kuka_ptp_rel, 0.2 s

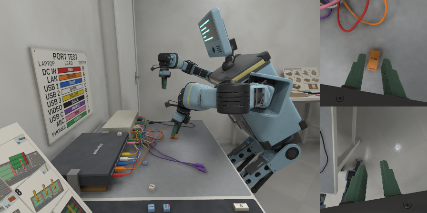R joints 146 49 -90 100 -73 102 -148, 511 -260 207, 3 2 -100, 35 -94 0, 23. L joints 136 53 -105 131 76 -69 54, 461 181 35, 30 -15 -94, -46 -89 -1, 27. Torso joints 305. Base. Camera 513 1049 398, 2 -97 -25, -100 -2 -3

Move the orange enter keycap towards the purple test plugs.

R: PTP_REL {A1 -0.22, A2 0.11, A3 -0.09, A4 0.17, A5 -0.12, A6 -0.20, A7 0.01}
L: PTP_REL {A1 -1.85, A2 -0.86, A3 -1.45, A4 -0.97, A5 -2.70, A6 1.53, A7 0.67}
SET_torso({t1 1.9})
